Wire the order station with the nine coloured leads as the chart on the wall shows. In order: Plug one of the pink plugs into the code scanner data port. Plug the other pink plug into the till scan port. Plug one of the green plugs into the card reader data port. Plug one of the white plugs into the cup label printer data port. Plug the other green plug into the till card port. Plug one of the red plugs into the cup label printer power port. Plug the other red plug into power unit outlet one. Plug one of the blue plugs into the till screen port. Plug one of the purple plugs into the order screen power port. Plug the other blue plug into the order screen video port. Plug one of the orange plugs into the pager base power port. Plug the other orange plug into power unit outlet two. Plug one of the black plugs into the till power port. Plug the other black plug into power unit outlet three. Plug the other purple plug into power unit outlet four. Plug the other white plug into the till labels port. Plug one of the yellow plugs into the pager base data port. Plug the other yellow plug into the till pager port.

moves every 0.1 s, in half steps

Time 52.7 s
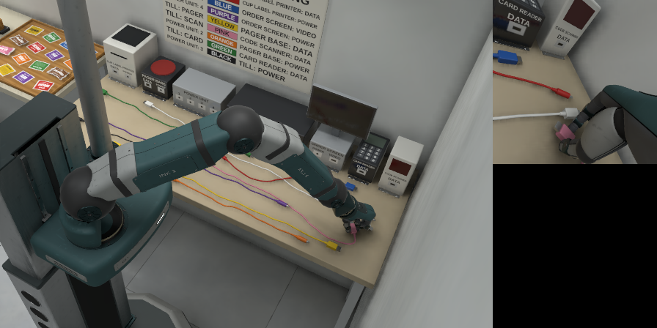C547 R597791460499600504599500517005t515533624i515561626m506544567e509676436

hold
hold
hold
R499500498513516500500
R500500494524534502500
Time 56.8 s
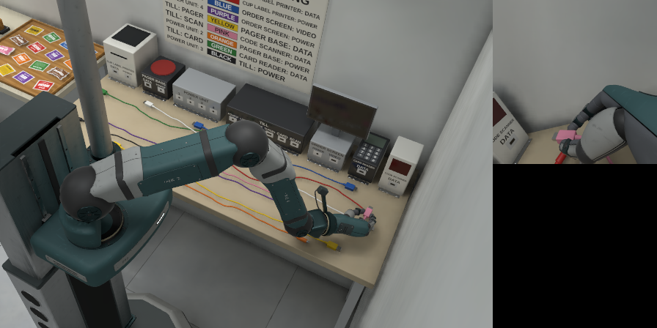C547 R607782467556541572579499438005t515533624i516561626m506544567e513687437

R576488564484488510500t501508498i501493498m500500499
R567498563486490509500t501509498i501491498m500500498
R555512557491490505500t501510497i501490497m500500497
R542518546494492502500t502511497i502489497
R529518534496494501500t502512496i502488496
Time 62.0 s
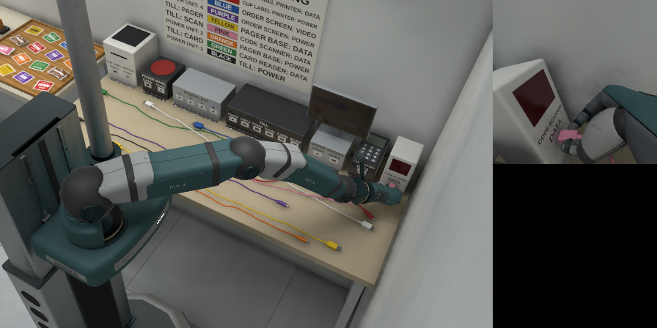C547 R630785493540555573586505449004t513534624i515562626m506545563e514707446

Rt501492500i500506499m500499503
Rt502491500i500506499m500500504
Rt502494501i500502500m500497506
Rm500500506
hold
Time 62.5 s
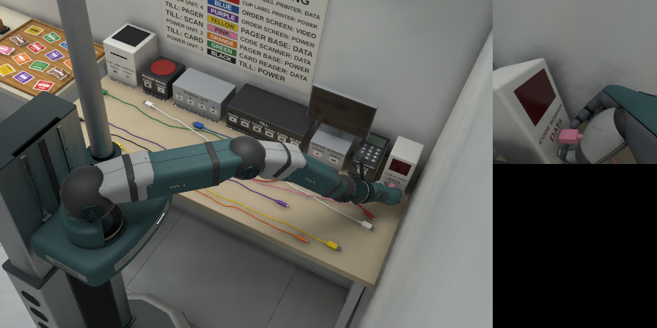C547 R630785494540555573586505449015t514526624i515569626m506542569e514707446

Rt501501500m500501504
hold
R500500500m500500502
Rm500500502
R496492495
R490478489
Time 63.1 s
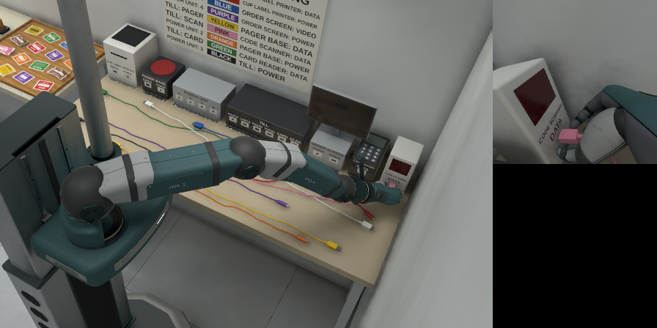C547 R629785493540555573586505449015t515526624i515568626m507543574e514706446

R472470480499502503500
R450472473
R427476469498500505500
R406482468498500507500
R394484470499500509500
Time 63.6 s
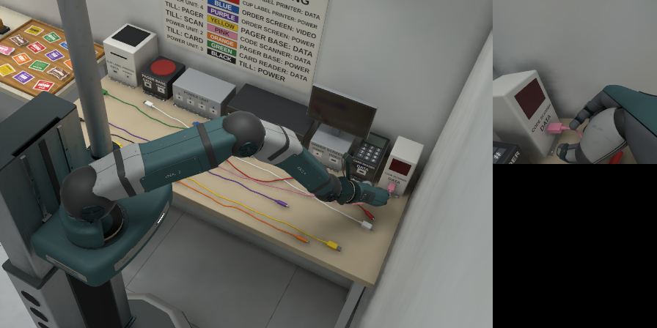C547 R614779486539557572585507448015t515526624i515568626m507543574e511684444

R390486472497500510500
R395488474497498510500
R402490476496498508500
R419492481498498507500
R433496486
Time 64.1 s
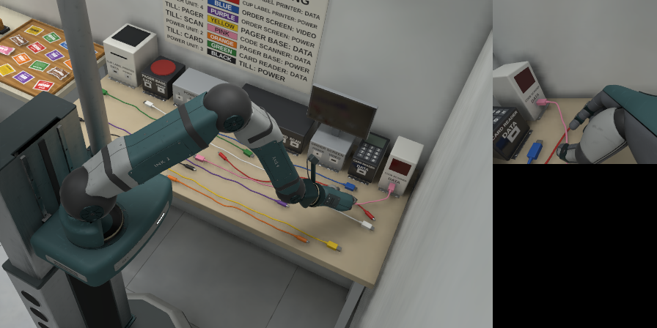C547 R588775478535561571585511448015t515526624i515568626m507543574e502666441

R455498493499498504500
hold
R496500501
hold
R500500500500500500500
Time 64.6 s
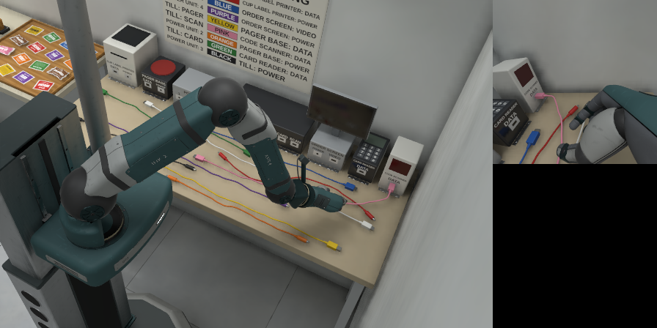C547 R582775477534562570585513448015t515526624i515568626m507543574e501663441

B497500500
B489500500
B478500500
B466500500
B456500500
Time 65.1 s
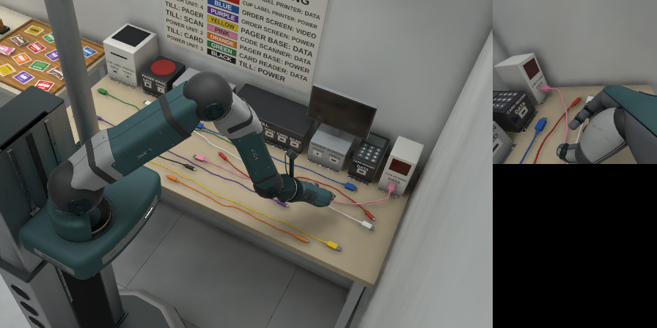C547 R572775482534562570585513448015t515526624i515568626m507543574e493663446

R498498501 B448500500
B442500500
B437500500
B434500501
B433500501
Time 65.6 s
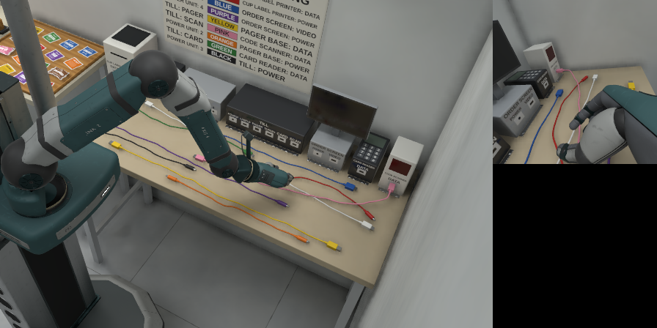C547 R543775499534562571585513448015t515526624i515568626m507543574e465663461

B435500500
B438500500
B443500500
B450500500
B458500500
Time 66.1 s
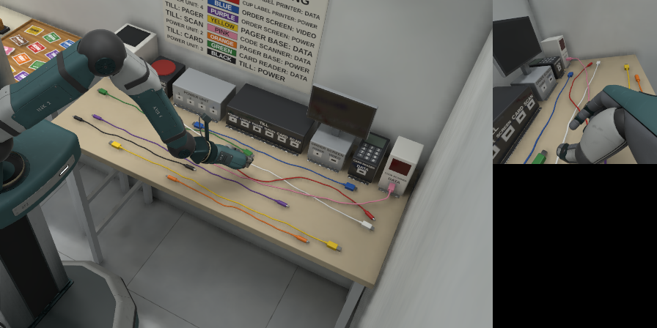C547 R518775512534562570585512448015t515526624i515568626m507543574e437663476

B468500500
B479500500
B490500500
hold
hold
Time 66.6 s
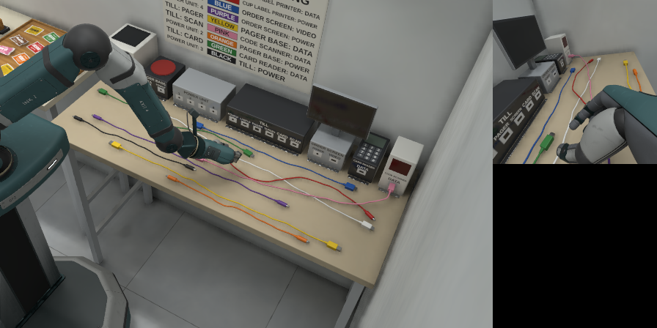C547 R509775517534562570585513448015t515526624i515568626m507543574e428663481

hold
hold
R492498503482486496500t500499500
R487498505463472492500
R482500509454464491500
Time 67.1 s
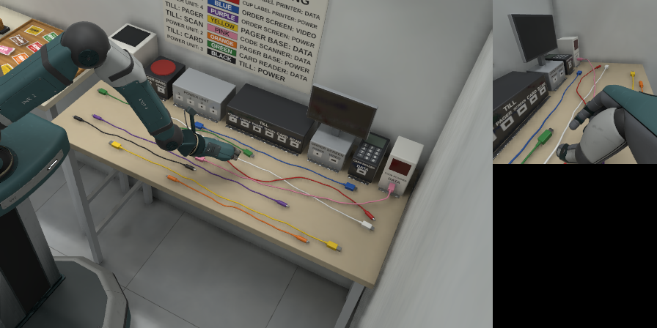C547 R507776518527573563591501459015t515526624i515568626m507543574e427661481

R478502510454462491500
R479504512454460491500
R479506512454460491500
R479506512456460490500
R477506513456458490500
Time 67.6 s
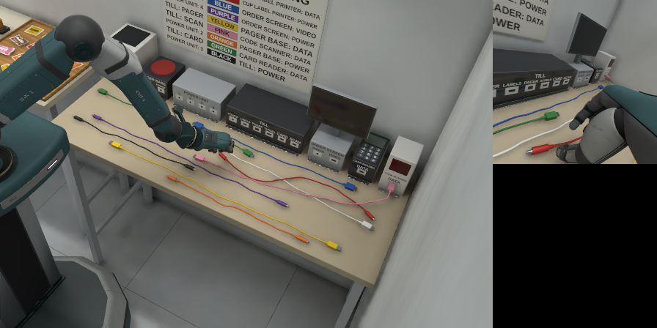C547 R501778519517592535599483499015t515525624i515568626m507543574e424659483

R477506513458458490500
R475506513458458490500
R475508513458456490500
R475508513458456490500
R477510513460456489500
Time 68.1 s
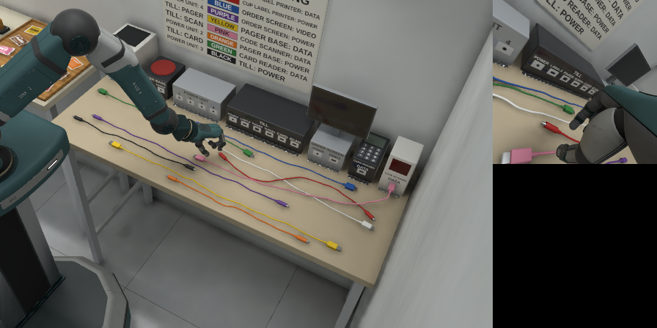C547 R495780521519598503587482545015t515525624i515568626m507543574e422657486

R475510513462456488500
R474510511462454488500
R474512511462454488500
R476516511464456488500
R481520507468460488500
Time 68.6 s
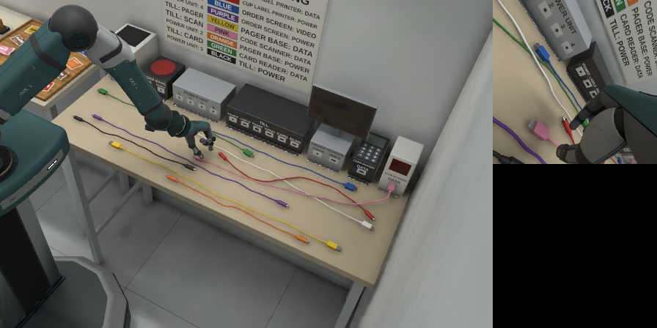C547 R489784523534592479559496580015t515525624i515568626m507543574e420657489

R489514504481476494500
R496504501493492498500
hold
R500500500
R499502503500500500500
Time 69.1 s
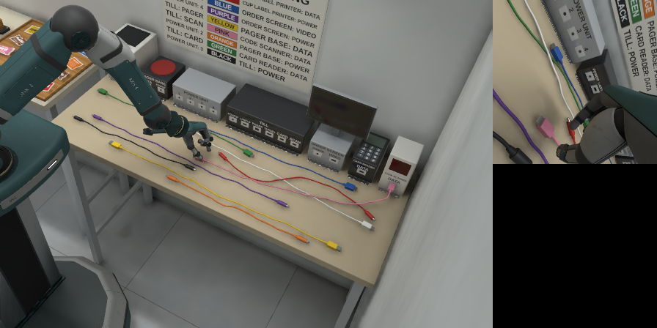C547 R489785523537590476553500585015t515525624i515568626m507543574e420658490

R489510510499494496500
R480520516498490494500
R485528512499492496500
R493528505
R496526501
